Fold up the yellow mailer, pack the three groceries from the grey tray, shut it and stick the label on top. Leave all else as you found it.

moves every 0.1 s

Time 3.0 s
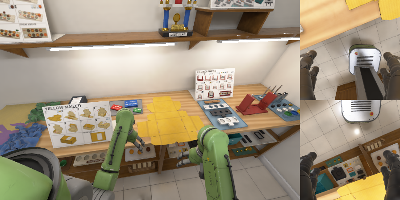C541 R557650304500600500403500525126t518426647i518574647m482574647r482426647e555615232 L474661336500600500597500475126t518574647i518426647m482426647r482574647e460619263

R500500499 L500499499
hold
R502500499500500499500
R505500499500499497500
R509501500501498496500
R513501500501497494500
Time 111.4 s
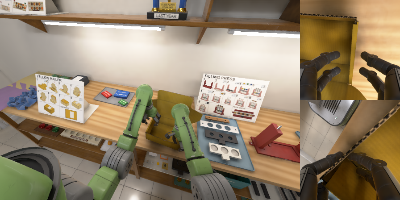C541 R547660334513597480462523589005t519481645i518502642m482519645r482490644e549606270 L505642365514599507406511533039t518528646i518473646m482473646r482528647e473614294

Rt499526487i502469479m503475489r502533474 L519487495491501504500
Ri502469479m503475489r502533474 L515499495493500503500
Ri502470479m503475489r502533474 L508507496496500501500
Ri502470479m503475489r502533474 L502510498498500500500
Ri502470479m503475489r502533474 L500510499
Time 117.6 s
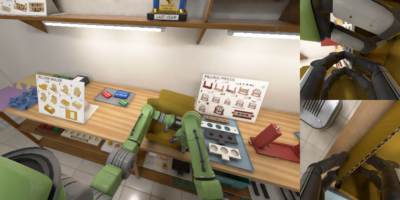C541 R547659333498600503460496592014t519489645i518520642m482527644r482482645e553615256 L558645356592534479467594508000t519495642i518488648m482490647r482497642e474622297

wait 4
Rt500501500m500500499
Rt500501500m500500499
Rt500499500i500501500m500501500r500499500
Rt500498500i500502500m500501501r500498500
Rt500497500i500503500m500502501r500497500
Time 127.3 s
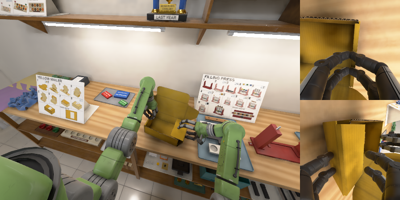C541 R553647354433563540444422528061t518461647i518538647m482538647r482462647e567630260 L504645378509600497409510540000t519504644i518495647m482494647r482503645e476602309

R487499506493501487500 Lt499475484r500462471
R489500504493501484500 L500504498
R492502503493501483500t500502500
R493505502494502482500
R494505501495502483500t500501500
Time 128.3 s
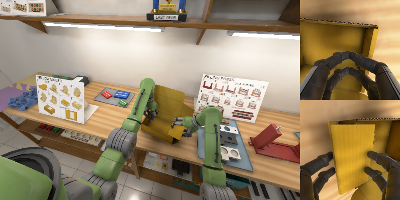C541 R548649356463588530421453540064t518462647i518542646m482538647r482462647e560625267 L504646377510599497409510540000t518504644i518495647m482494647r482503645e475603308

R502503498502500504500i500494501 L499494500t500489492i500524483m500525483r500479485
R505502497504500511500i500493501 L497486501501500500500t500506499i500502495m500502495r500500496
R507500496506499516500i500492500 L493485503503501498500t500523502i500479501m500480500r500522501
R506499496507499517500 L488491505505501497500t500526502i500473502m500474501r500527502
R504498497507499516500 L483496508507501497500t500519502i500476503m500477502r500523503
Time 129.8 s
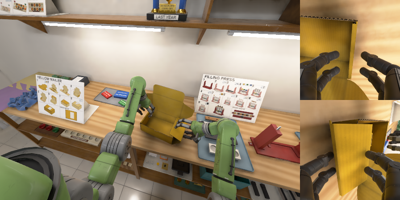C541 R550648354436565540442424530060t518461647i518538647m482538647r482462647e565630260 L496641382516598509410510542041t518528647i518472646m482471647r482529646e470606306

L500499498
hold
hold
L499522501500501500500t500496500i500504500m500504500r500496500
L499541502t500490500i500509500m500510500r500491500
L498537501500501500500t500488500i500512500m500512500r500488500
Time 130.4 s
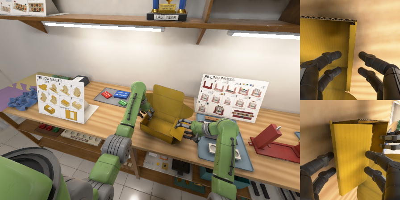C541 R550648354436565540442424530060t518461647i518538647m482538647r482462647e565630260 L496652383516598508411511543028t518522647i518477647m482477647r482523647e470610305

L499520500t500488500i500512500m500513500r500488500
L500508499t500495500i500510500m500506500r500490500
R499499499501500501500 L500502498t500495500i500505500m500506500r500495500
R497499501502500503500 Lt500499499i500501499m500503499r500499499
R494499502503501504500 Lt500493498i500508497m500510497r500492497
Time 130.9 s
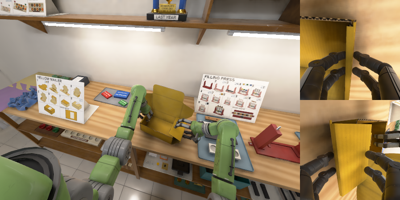C541 R549648355434563541444422529060t518461647i518538647m482538647r482462647e565631260 L496655383516598508411510544009t518513647i518488646m482487647r482512646e470613305

R492498503t500501500 Lt500488495i500515493m500517492r500485493
R491497504500500500500 Lt500483492i500521489m500523488r500478489
R491497504498500497500 Li500519490r500480490
R491497504496500495500 Lt500486493i500517491m500520490r500482491
R490498504495500492500 Li500517492m500519491r500483492
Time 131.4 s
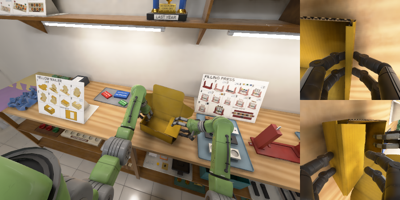C541 R545647357437567540441426532060t518461647i518538647m482538647r482462647e564630261 L496655383515598508411510544004t518511646i518491645m482490646r482510645e470613304

R490498504495501490500
R491500503494501487500
R492502503494501484500t500502500
R493505502494502483500
R495505501494502483500
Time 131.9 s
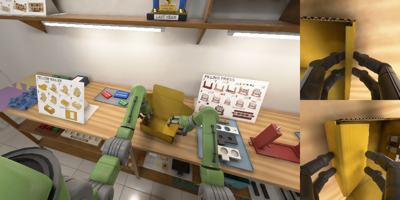C541 R541649359459585533425448540060t518462647i518538647m482538647r482462647e559626267 L496655383515598508411510544004t518511646i518491645m482490646r482510645e470613304

R497503500496501489500
hold
hold
hold
R499507500496500490500t500501500i500495500m500495500r500505500
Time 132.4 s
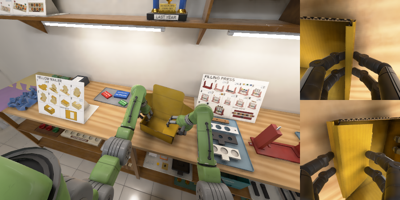C541 R541650359466589530421456542060t518462647i518538647m482538647r482462647e557624269 L496655383515598508411510544004t518511646i518491645m482490646r482510645e470613304

R498513501493501481500e487497516 Le500499501
R499514501493501480500i500495500m500495500r500505500
R501512499495501484500i500501500m500495500r500499500
R503511497496501489500t500499500m500495500r500498500
R504509497496501493500m500495500
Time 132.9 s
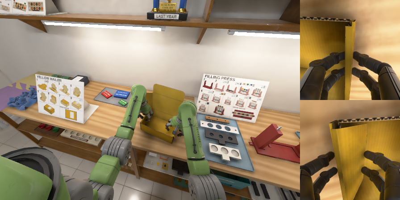C541 R543657359493598520413485547057t518462647i518535647m482531647r482465647e552623274 L496655383516598508411510544004t518511646i518491645m482490646r482510645e470612304

R504507497497501495500t500506499i500491498m500492498r500510498
R504505496t500507499i500489498m500492498r500511498
R505503496t500507499m500493498r500510498
R505501497t500507499i500492499m500491498r500508499
R503501497t500507499i500492499m500490498r500508499
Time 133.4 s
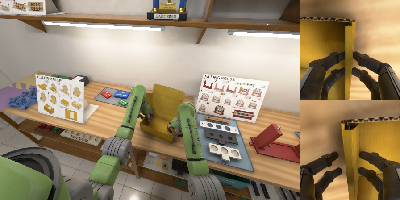C541 R545659358497598518413488547036t518472645i518524645m482523645r482477645e552623274 L496655383516598508411511544004t518511646i518490645m482489646r482510645e470612304

R502501498t500507499i500491499m500489498r500509499
R501501498t500507499i500490498m500488497r500509498
R500501499t500508499i500490498m500488497r500510498
Rt500508498i500490497m500487496r500510497
Rt500508498i500490497m500488496r500509497
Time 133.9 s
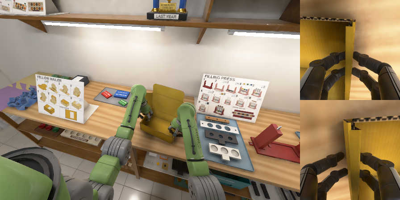C541 R545660358497598518413488547011t518484643i518510642m482511643r482489643e552624273 L496655383516598508411510544004t518511646i518491645m482489646r482510645e470612304

R500499499500500500500t500508498i500491497m500488496r500510497
Rt500507499i500491497m500487496r500511497 L500499499
Rt500504499i500493498m500490497r500509497
Rt500500499i500498499m500497498r500503498
Rt500498499i500501499m500501499r500499499
Ri500502499m500502499r500498499
Rt500497500i500502500m500502500r500498500
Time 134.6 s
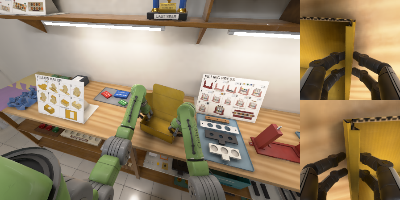C541 R545660358497598518413489547009t518485643i518511642m482512643r482488643e552624273 L496655383516598508411510544004t518511646i518491645m482489646r482510645e470612304

Rt500497501i500502500m500502500r500498500
Rt500493501i500508501m500508500r500492501
Rt500492503i500514503m500513502r500489503 Lt500487494i500518491
Rt500492502i500517503m500515502r500489503
Rt500494502i500515503m500514502r500492502
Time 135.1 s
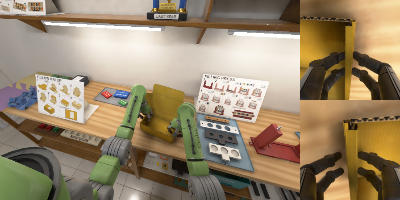C541 R545660358497598518413488547032t518476645i518525645m482525645r482477645e552624273 L496655383516598508411510544004t518511646i518491645m482489646r482510645e470612304

Ri500511502m500510502r500495501
Rt500498501
Rm500498501
Ri500499500m500494499
Ri500495499m500493499
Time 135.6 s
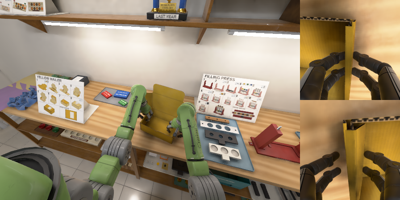C541 R545660358497598518413488547047t518472646i518535647m482533647r482473646e552624273 L496655383516598508411510544004t518511646i518491645m482489646r482510645e470612304

Ri500493499m500493499
hold
R501499499m500495499
R502499498i500498500m500495499
hold
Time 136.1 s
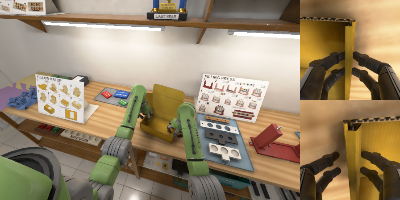C541 R545660358497598518413489547041t518472646i518529646m482528646r482473646e552624273 L496655383516598508411510544004t518511646i518491645m482489646r482510645e470612304

Rm500496500
hold
hold
R497498492t500505500i500495500m500499500r500504500 Lt500493497i500510496m500510496r500491496
R494497486501500501500m500500499 Lt500501500i500501500m500501500r500499500
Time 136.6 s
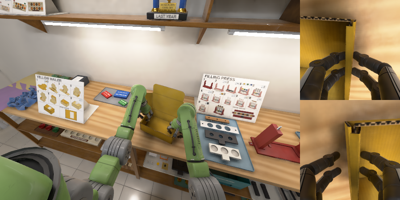C541 R544660356497598518413488547036t518475646i518527647m482527647r482474646e552624272 L496655383516598508411510544005t518511646i518490645m482489646r482510645e470612304

R493498482501500502500t500505500i500495500r500504500 Li500499500m500499500r500501500
R494498483501500502500t500505500i500501500m500501500r500504500 Lt500501500i500498500m500499500r500502500
R496500489t500505500r500504500 Lt500501500m500499500r500502500
Rt500505500r500504500 Lt500503500i500498500m500498500r500503500
Rt500505500r500504500 Lt500509500i500490500m500491499r500509500
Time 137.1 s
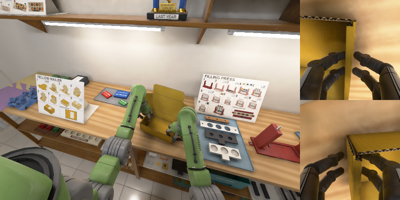C541 R542659351495598520413486547029t518483646i518528647m482528647r482480646e552626266 L496654383516598508411511544012t518515646i518487646m482485647r482513645e470612305

Rt500505500r500504501 Lt500514500i500485500m500484499r500515500
Rt500505500r500504501 Lt500516500i500482501m500482500r500518501
Rt500505500r500505500 Lm500488500
Rt500499500r500506500
Rr500506500 Li500497500m500498500
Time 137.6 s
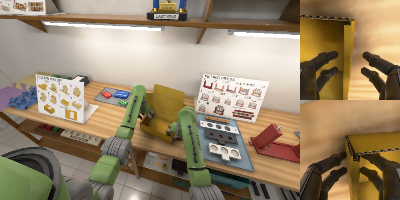C541 R542660351495598519413486547026t518486647i518529647m482528647r482487647e551626266 L496655383516598508411511544048t518532646i518468647m482468646r482532646e470612304

Rr500505500 L500496499t500498500i500503500m500503500r500497500
R500499498501500502500t500501500m500499500r500501500 L500477498t500496500i500505500m500504500r500495500
R500499496502500503500t500510496i500485496m500486496r500514493 L503458497500500499500t500496500m500504500
R500499495502500504500t500521491i500470489m500470489r500528484 L513458495498500497500t500496500i500504500m500504500r500496500
R500499496502500504500t500528483i500458478m500458478r500539472 L525470493496501495500i500505499m500504499r500496499
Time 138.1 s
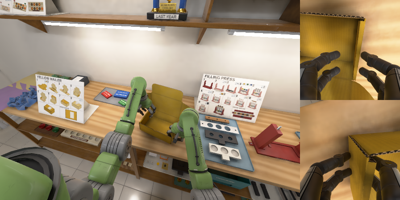C541 R542659350490597522414481547004t518496643i518516644m482518644r482498643e552627265 L500640382519598507411514544038t518527646i518473647m482472646r482527646e471605306

R500499497502500503500t500520487i500467482m500466482r500531477e502500498 L539485492493501491500t500490497i500516495m500516496r500484496e511487510
R500499497502500503500m500467482 L549497491492501489500t500499500i500502500m500501500r500498500
L551502489492501489500t500493499i500509498m500510498r500490498
L550503486493501490500t500504502i500492503m500494503r500507503
L547503483496501492500t500503501m500495502r500506502
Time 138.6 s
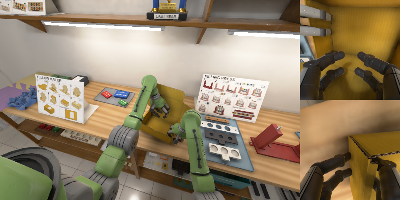C541 R542659349487596523414477547003t518497642i518516643m482517644r482498642e553627262 L525639376535593494416535542027t518523646i518480646m482479646r482520646e477600309

L544504481498501495500
L541505479i500497500
L538505480
L523503487r500501500
hold
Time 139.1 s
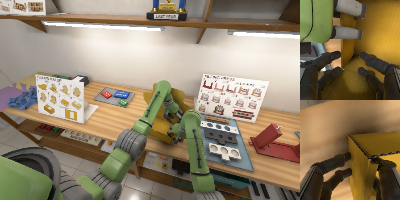C541 R542659349487596523414477547003t518497642i518516643m482517644r482498642e553627263 L543641368538592492417537542034t518525646i518475646m482475647r482525647e485602306

L499499499
hold
L499499499
hold
R500500499 L499500498
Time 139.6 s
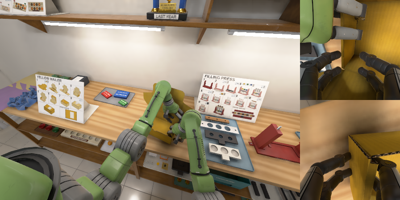C541 R542659349487596523414477547003t518497642i518516643m482517644r482498642e553627262 L543641368538592492417537542035t518525646i518475646m482475647r482525647e485602306

R500502499 L497502497
R500503499 L496504497
R500504499 L496504497499501500500
R500503499 L497503497
Rt500517489m500467481 L498501498500501500500
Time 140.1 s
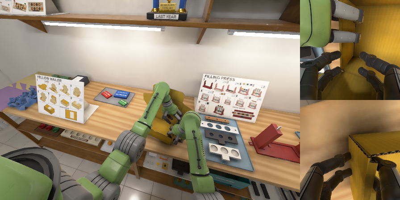C541 R542661349487596523414477546003t518497642i518516643m482517644r482498642e553628262 L541643367538592491418538543035t518525646i518475646m482475647r482525647e484604305

R500500499500500501500
hold
hold
L500504499
L500509499
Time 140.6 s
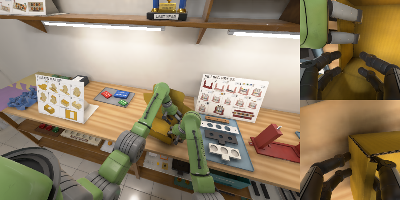C541 R542661349487596523415477547003t518497642i518516643m482517644r482498642e553628262 L541645367538592491418538543035t518525646i518475646m482475647r482525647e484604305

L500510498
L500509499
L500512499
L499513499i500503501
Lm500502500
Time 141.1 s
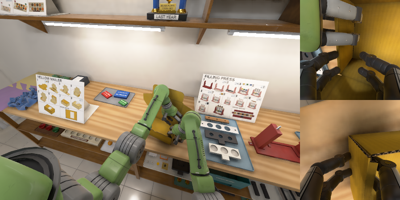C541 R542661350487596524415477547003t518497642i518516644m482517644r482498642e553628263 L542647368540591492419539543040t518525646i518469646m482472647r482525647e484606305

Li500507501m500503500
Li500508500m500504500
Li500510500m500505500
Rt500515492i500471485m500470484r500527482 Li500511500
Rt500511494i500476488m500475487r500522486 Li500511500m500505500
Rt500509496i500480491m500478490r500519489 Li500512500m500506500
Rt500507497i500483493m500481492r500516491 Li500513499
Rt500506497i500485494m500483493r500515492 Li500513499
R500500499t500505497i500487494m500485493r500513493 L498511499i500514498m500506499
Rt500505498i500488495m500485494r500512494 Li500514498
Rt500504498m500486494 Li500515498
Ri500489495r500511494
Rm500487495r500511495 Li500515498m500506500
Ri500489496r500510495
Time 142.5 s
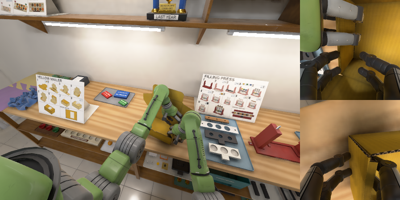C541 R542661350486596524415477547005t518496643i518517644m482518644r482498643e553628263 L542647368540591491419540543038t518525646i518472647m482474647r482525647e484606306

Rt500503499i500490496 Li500516498
L496511499
Rm500488495 L495511500i500517497
L494513500
L494514500i500518497m500506499
L495515500
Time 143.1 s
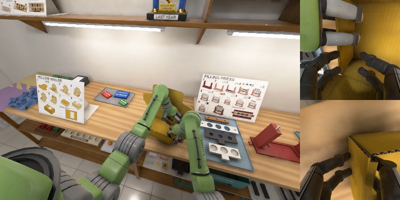C541 R542661350486596524415476547005t518495643i518517644m482518644r482498643e553628263 L542647368541591491419540543038t518525646i518471647m482474647r482525647e483606306

L495516500i500519497
Rr500509495 Li500520496
Lm500507499
Li500521496
Rr500509496 Li500522495m500508498
Rt500502499i500492497m500490496r500507497
Rt500501500i500497499m500497499r500502499 L496515499i500523495
Rt500499500i500501500m500501500r500499500 L497514499
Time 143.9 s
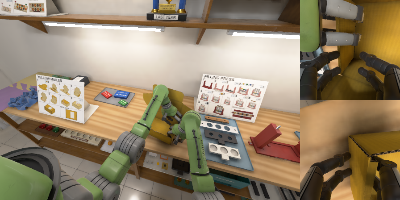C541 R542661350486596524415477547006t518495644i518518644m482519645r482497643e553628264 L542647368541591491419541543037t518525646i518472646m482474646r482525647e483606306

Ri500501500m500501500 Li500523495m500508499
Rt500498500i500501500m500501500r500498500
hold
Li500522496
Lm500506500
hold
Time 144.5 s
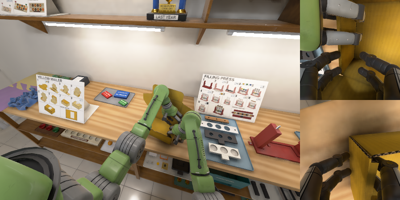C541 R542661350486596524415476546010t518493644i518520645m482521645r482495643e553628264 L543647368541591491419540543035t518525646i518474646m482475646r482525647e483606306

Ri500500499
hold
Ri500499499m500499499
Li500522495
R499501502 Lm500505499
hold
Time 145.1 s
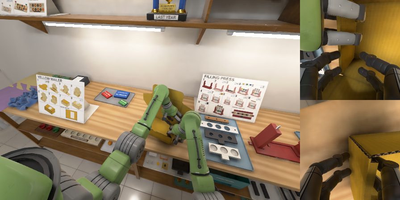C541 R542661350486596524415477546011t518493644i518520644m482521644r482495643e553628264 L543647368541591491419540543035t518525646i518474646m482476647r482525647e483606307

R499501502
Ri500499500 Lm500504499
Li500522495m500504500
Rm500499500
Rt500494501i500504501m500504501r500494501
Rt500484502i500512502m500512502r500483502
Rt500484502i500515502m500515502r500482503 Lm500503499
